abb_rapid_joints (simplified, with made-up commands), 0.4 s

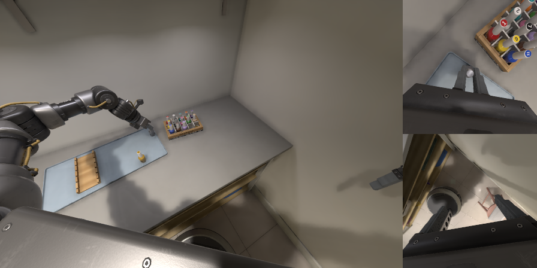R joints -15 116 12 120 -73 19 129, 364 -518 229, 0 0 -100, 0 -100 0, 110. L joints 76 57 -84 90 -58 -11 -84, 616 403 72, 41 -16 -90, -37 -93 0, 16. Torso joints 721. Base. Head 10 48. Camera 128 14 615, 66 12 -74, 17 -98 0
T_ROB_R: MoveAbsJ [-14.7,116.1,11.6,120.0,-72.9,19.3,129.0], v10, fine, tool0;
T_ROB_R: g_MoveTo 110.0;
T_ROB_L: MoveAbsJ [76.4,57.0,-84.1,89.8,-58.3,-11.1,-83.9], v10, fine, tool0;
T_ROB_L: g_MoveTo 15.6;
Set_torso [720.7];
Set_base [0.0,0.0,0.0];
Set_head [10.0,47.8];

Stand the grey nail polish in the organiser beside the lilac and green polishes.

T_ROB_R: MoveAbsJ [-14.6,116.0,11.5,120.0,-73.0,19.2,128.9], v10, fine, tool0;
T_ROB_L: MoveAbsJ [78.4,57.4,-83.3,90.9,-61.0,-10.5,-82.6], v50, fine, tool0;
T_ROB_L: g_MoveTo 0.4;
Set_base [0.1,0.0,0.0];
